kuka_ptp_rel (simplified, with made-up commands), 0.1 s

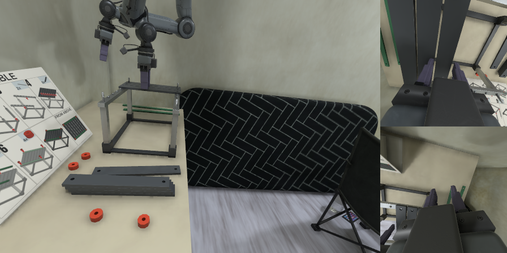R joints -17 4 2 114 14 -86 -14, 373 -312 302, 20 -10 -98, -1 -100 10, 36. L joints 48 -6 -108 79 -69 -39 -28, 216 -87 219, 0 1 -100, 39 92 1, 48. Torso joints 758. Base. Camera 393 688 381, -44 -80 -40, -89 44 12

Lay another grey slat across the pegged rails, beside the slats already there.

L: PTP_REL {A1 0.12, A2 0.03, A3 0.18, A4 0.34, A5 -0.40, A6 -0.04, A7 0.36}
L: GRIP(54.0)
